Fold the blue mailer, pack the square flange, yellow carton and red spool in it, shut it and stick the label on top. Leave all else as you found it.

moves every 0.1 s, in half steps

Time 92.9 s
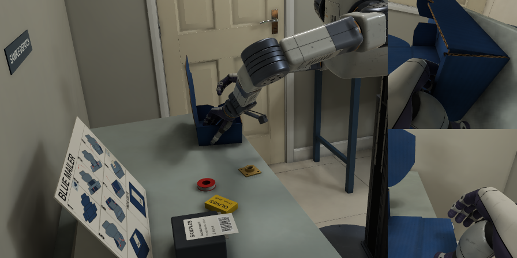C523 R524645679444574463418456538053t515511625i521579625m504579625r488579622l473581609e653613692 L505653590443582500500500400057t515489625i521418625m504417625r487417622l473414609e539565499

R517512532t500501500i500499500l500499500 L499504505494498483500
R517514532t500505500i500497500m500498500 L499502505494498483500
R514516531500502500500t501517498i499491499m500495499 L500502504495496484500
R509528515510510501500t500503500i500499500m500499500 L499508503498498489500
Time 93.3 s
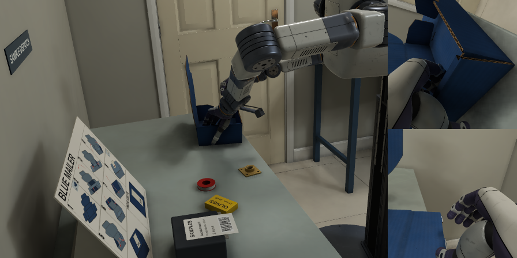C523 R527647686443574463418456538041t516519624i521574625m504576625r488578622l473580609e654606698 L505653591453588495502496400057t515489625i521418625m504417625r487417622l473414609e536557506

R504540495523520503500i500503500m500502500 L498514501
R500544484531526505500 L501520497
R497544483534526505500 L501520497
R497532490523518503500 L498522497497498499500
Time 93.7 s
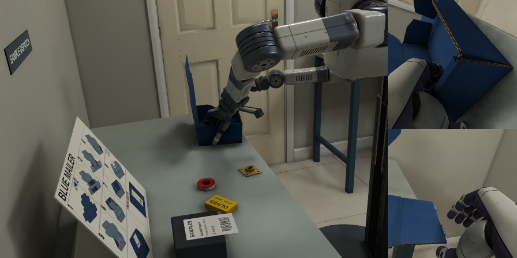C523 R527656685437577488427446541045t515517624i521577625m504578625r488578622l473580609e656626669 L506655592454589497502497400057t515489625i519418624m504417625r487417622l473414609e536558507

Rt500499500 L498520497i502498501
R497506502
Li503497502
hold
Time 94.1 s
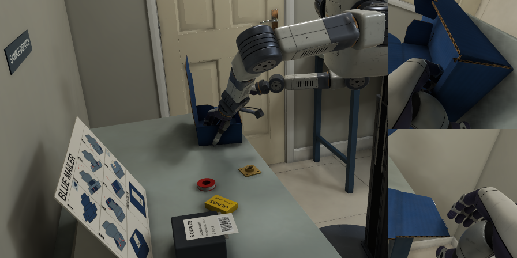C523 R527658685436577493428444542046t515516624i521577625m504578625r488578622l473580609e655629663 L506655592454589497502498400056t515489625i519419625m504417625r487417622l473414609e536559507

Li503496502
Li504496501
R494502501 Li504495501
Li505495501
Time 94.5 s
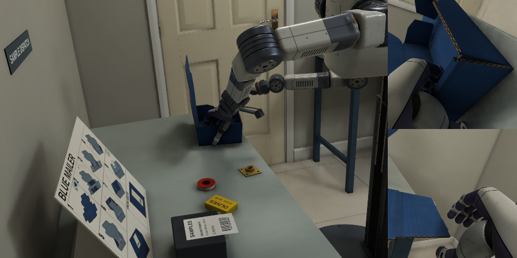C523 R527658685436577493428444542046t515516624i521577625m504578625r488578622l473580609e655629663 L506655592454589497502498400056t515489625i519419626m504417625r487417622l473414609e536559506

hold
Li505494501
Li505494500
R489504502502502499500
R472502500505504497500 Li505494500
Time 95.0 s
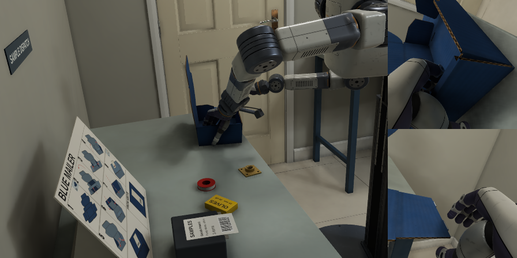C523 R527658685436577494428444542046t515516624i521577625m504578625r488578622l473580609e654629662 L505655592454589497502498400057t515489625i521418625m504417625r487417622l473414609e536559506

R460498499507504496500
R457490498505504492500 Li505494501
R463478501496502486500
R473460505483498480500e463500543 Li505493501
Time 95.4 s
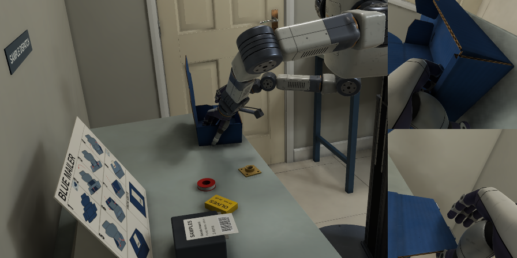C523 R519656685441581497426448542048t514515624i521577625m504578625r488578622l473580609e645634658 L505655592454589497503498400057t515489625i521418626m504417625r487417622l473414609e536559506

R480448505473492474500e465486577 Li505494500
R483448499465488472500e459476595
R481448488462480469500t501502500e451466604
R480450475464468468500e440456606
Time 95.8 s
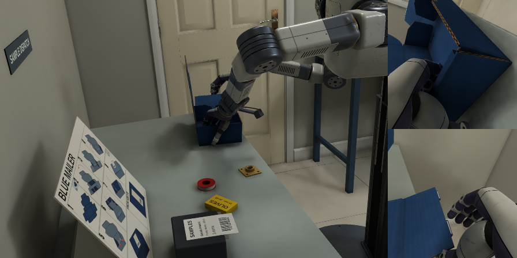C523 R516645683459587472414474544048t514514624i521577625m504578625r488578622l473580609e636629677 L505655592454589497503498400059t515489625i521415625m504417625r487417622l473414609e536559506

R480452463472456473500e435450598 Li504498501
R480462456484442482500t501503500e435448586 Li504499501
R483474461496434493500e439454565
R485488479503432505500t502503500e446466542 Li504500501
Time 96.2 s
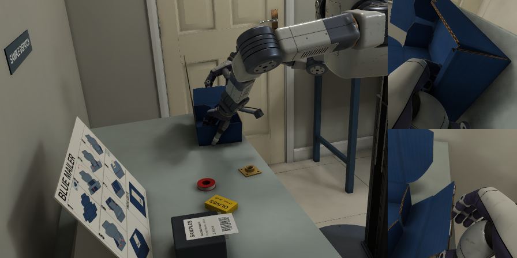C523 R514636674488587452401491509047t515515624i521577625m504578625r488578622l473580609e623619695 L505655592454589497503498400059t515489625i521415625m504417625r487417622l473414609e536559506

R488500491505432516500
R489506497507434524500t500499500
R490508499509436527500 Li504501500
R492510498510436529500
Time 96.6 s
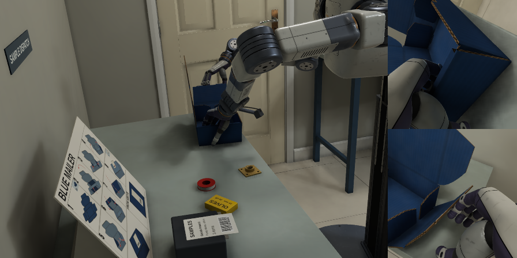C523 R513636673498589454411478460046t516516624i521577625m504578625r488578622l473580609e613615699 L505655592454589497503498400058t515489625i521415626m504417625r487417622l473414609e536559506

R493510497510440532500 Li504501500
R493512497508442533500 Li504502501
R495512496507448535500i500501500
R496512493504454537500 Li504503501
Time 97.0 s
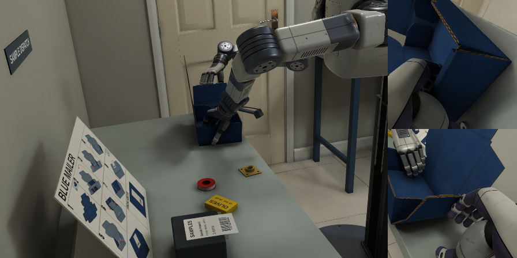C523 R512638673495591458443463427046t515516624i521577625m504578625r488578622l473580609e604614697 L505655592454589497503498400058t515489625i521415625m504417625r487417622l473414609e536559506

R495512489502460538500
R495512484500464539500
R496512481498464539500 Li504503500
R495508477492464537500
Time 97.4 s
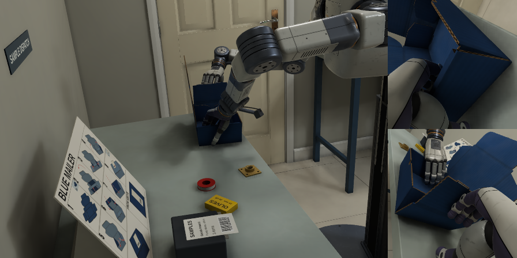C523 R511640669481587454479451415047t515516624i521578625m504578625r488578622l473580609e599616694 L505655592454589497503498400058t515489625i521416625m504417625r487417622l473414609e536559506

R493498469486464532500 Li504504500
R492482460477468523500i500499500
R493472453475474517500
R493478446482480513500 Li504504501
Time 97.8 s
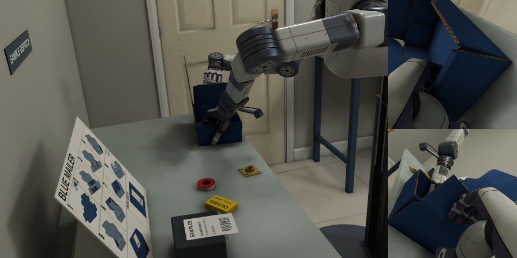C523 R510637661478575438508438422046t515516624i521578625m504577625r488578622l473580609e592617688 L505655592454589497503498400058t515489625i521416625m504417625r487417622l473414609e536559506

R493488446491484512500
R493502450497490511500 Li504505501
R493510453503496510500i500503501
R492518456512502509500i500506501
